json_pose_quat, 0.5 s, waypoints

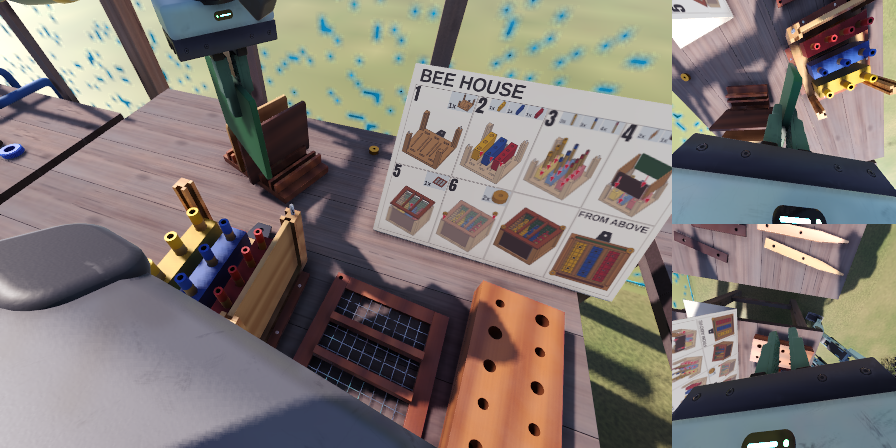R 440 -366 302, 0 0 -100, -86 -51 0, 14. L 454 325 269, 0 0 -100, -88 48 0, 7. Base. Head 29 52. Camera 189 36 479, 55 30 -78, 48 -88 0
{"right": {"position": [0.440, -0.366, 0.302], "rotation": [0.000, 0.868, -0.497, -0.002], "gripper": 0.014}, "left": {"position": [0.454, 0.325, 0.269], "rotation": [0.000, -0.511, 0.860, 0.001], "gripper": 0.007}, "base": [0.000, 0.000, 0.000], "head": [0.500, 0.899]}

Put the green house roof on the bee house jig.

{"left": {"position": [0.418, 0.310, 0.273], "rotation": [0.001, -0.736, 0.677, 0.000], "gripper": 0.000}}
